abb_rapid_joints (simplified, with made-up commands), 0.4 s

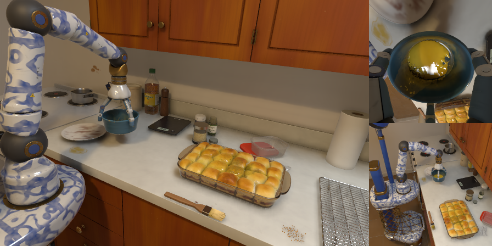R joints 7 5 5 111 -1 63 45, 437 -13 131, 1 -1 -100, 69 -73 1, 142, tips 0 -83 144, 72 40 144, -71 40 144. Torso joints 511. Camera -255 -658 486, 83 41 -37, 46 -88 7
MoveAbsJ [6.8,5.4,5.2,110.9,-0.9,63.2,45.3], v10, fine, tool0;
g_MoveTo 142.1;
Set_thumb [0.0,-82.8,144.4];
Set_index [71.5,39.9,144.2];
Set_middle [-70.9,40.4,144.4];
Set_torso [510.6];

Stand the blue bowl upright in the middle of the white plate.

MoveAbsJ [2.1,5.2,9.2,111.6,-1.0,62.7,46.4], v150, fine, tool0;
g_MoveTo 133.4;
Set_thumb [0.0,-41.3,151.0];
Set_index [41.6,11.8,150.2];
Set_middle [-43.7,15.4,150.4];
